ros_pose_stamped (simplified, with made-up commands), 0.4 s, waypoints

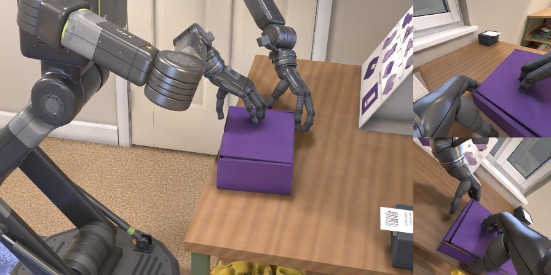R 415 14 855, 7 1 -100, 100 7 7, 79, tips 13 1 124, 21 95 126, 4 95 125, -13 90 122, -28 91 109. L 514 94 817, -22 -45 -87, -90 44 0, 96, tips 15 12 123, 21 -95 127, 4 -106 126, -12 -107 122, -28 -103 103. Base. Camera 678 -1459 1662, -20 84 -50, 97 24 2
right_pose: {position: {x: 0.4148, y: 0.0144, z: 0.8553}, orientation: {x: 0.683, y: 0.730, z: 0.026, w: 0.024}}
right_gripper: {position: 0.0793}
right_thumb: {thumb_x: 0.0134, thumb_y: 0.0006, thumb_z: 0.1237}
right_index: {index_x: 0.0214, index_y: 0.0951, index_z: 0.1258}
right_middle: {middle_x: 0.0039, middle_y: 0.0948, middle_z: 0.1251}
right_ring: {ring_x: -0.0128, ring_y: 0.0905, ring_z: 0.1217}
right_little: {little_x: -0.0283, little_y: 0.0906, little_z: 0.1088}
left_pose: {position: {x: 0.5143, y: 0.0941, z: 0.8173}, orientation: {x: 0.511, y: -0.820, z: 0.136, w: 0.220}}
left_gripper: {position: 0.0960}
left_thumb: {thumb_x: 0.0153, thumb_y: 0.0119, thumb_z: 0.1230}
left_index: {index_x: 0.0208, index_y: -0.0954, index_z: 0.1273}
left_middle: {middle_x: 0.0040, middle_y: -0.1058, middle_z: 0.1258}
left_ring: {ring_x: -0.0122, ring_y: -0.1066, ring_z: 0.1217}
left_little: {little_x: -0.0280, little_y: -0.1033, little_z: 0.1028}
base: {forward: 0.0000, left: 0.0000, turn_left: 0.000}

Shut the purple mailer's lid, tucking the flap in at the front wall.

right_pose: {position: {x: 0.4133, y: 0.0143, z: 0.8467}, orientation: {x: 0.683, y: 0.730, z: 0.003, w: -0.001}}
right_gripper: {position: 0.0774}
right_thumb: {thumb_x: 0.0135, thumb_y: 0.0005, thumb_z: 0.1237}
right_index: {index_x: 0.0214, index_y: 0.0914, index_z: 0.1259}
right_middle: {middle_x: 0.0037, middle_y: 0.0944, middle_z: 0.1257}
right_ring: {ring_x: -0.0127, ring_y: 0.0901, ring_z: 0.1218}
right_little: {little_x: -0.0281, little_y: 0.0899, little_z: 0.1089}
left_pose: {position: {x: 0.5135, y: 0.0939, z: 0.8167}, orientation: {x: 0.510, y: -0.820, z: 0.135, w: 0.221}}
left_thumb: {thumb_x: 0.0150, thumb_y: 0.0111, thumb_z: 0.1238}
left_index: {index_x: 0.0215, index_y: -0.1010, index_z: 0.1247}
left_middle: {middle_x: 0.0041, middle_y: -0.1060, middle_z: 0.1258}
left_ring: {ring_x: -0.0121, ring_y: -0.1066, ring_z: 0.1217}
left_little: {little_x: -0.0276, little_y: -0.1038, little_z: 0.1027}
